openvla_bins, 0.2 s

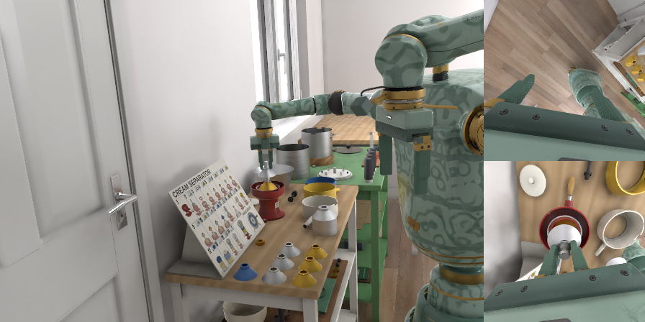R 95 20 1796, 8 97 24, 100 -8 2, 25. L 277 27 794, 8 97 24, -16 -22 96, 110. Base. Camera 662, -8 -97 -24

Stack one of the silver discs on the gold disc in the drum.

129 143 132 128 128 128 34 128 128 128 128 128 128 255 128 128 128
